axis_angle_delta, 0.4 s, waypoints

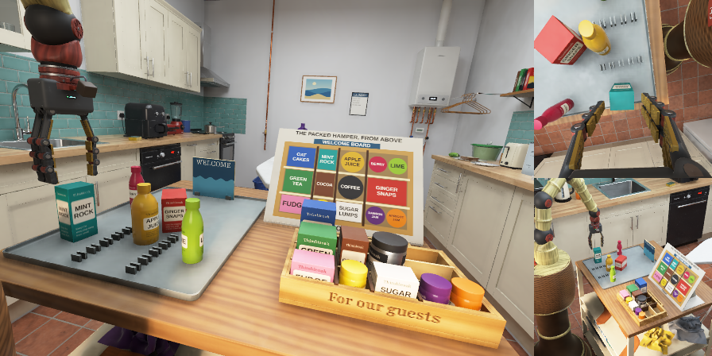R 457 164 157, 0 -1 -100, -99 15 0, 75. Base. Camera 39 -360 288, 95 22 -22, 24 -97 7

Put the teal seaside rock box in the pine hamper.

position: 0.1 -0.2 -0.1; rotation: 0.34 -0.44 0.83 0.3
base: 0.0 0.0 0.0
